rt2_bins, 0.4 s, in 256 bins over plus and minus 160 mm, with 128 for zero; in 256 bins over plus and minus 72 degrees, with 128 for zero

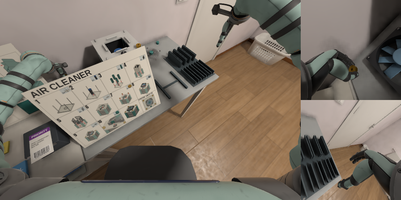R 620 -321 236, -4 0 -100, 84 -54 -3, 69, tips 12 -2 104, 18 80 105, 3 80 105. L 586 515 39, 0 0 -100, -84 -55 0, 17, tips 13 -24 104, 17 -54 105, 4 -55 105. Base. Head 0 52. Camera 149 1 516, 49 0 -87, 0 -100 0

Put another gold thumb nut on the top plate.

0 128 128 128 128 128 128 38 128 128 128 128 128 128 128 128 128 123 123 195 128 128 128 246 128 128 128 128 128 128 128 128 128 128 128 128 128 128
